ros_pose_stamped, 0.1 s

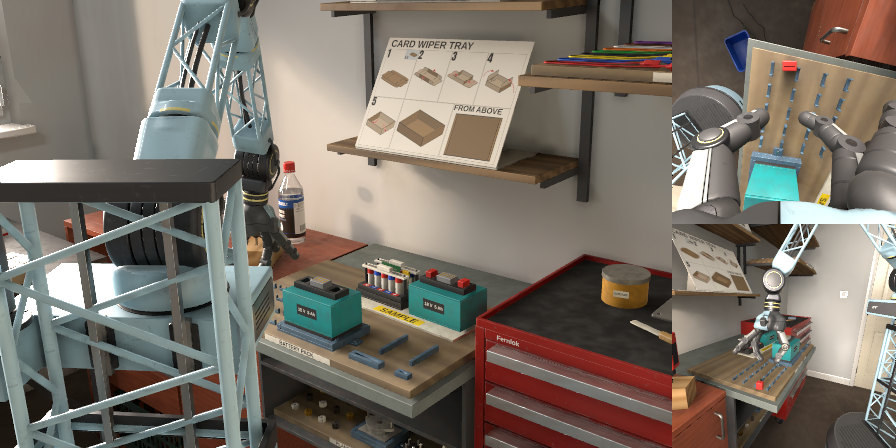R 731 81 971, 6 13 -99, 90 -43 -1, 39, tips 0 -32 176, 30 124 157, 0 30 178, -30 125 157. Base. Camera -934 -416 1633, 94 16 -31, 16 -99 -4
pose: {position: {x: 0.7305, y: 0.0807, z: 0.9710}, orientation: {x: -0.845, y: -0.530, z: -0.060, w: 0.041}}
gripper: {position: 0.0394}
thumb: {thumb_x: 0.0000, thumb_y: -0.0322, thumb_z: 0.1757}
index: {index_x: 0.0303, index_y: 0.1245, index_z: 0.1570}
middle: {middle_x: 0.0000, middle_y: 0.0305, middle_z: 0.1781}
ring: {ring_x: -0.0303, ring_y: 0.1248, ring_z: 0.1569}
base: {forward: 0.0000, left: 0.0000, turn_left: 0.000}

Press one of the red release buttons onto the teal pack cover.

pose: {position: {x: 0.7563, y: 0.1201, z: 0.9459}, orientation: {x: -0.834, y: -0.544, z: -0.081, w: 0.051}}
gripper: {position: 0.0390}
thumb: {thumb_x: 0.0000, thumb_y: -0.0329, thumb_z: 0.1756}
index: {index_x: 0.0303, index_y: 0.1249, index_z: 0.1566}
middle: {middle_x: 0.0000, middle_y: 0.0295, middle_z: 0.1781}
ring: {ring_x: -0.0303, ring_y: 0.1248, ring_z: 0.1571}
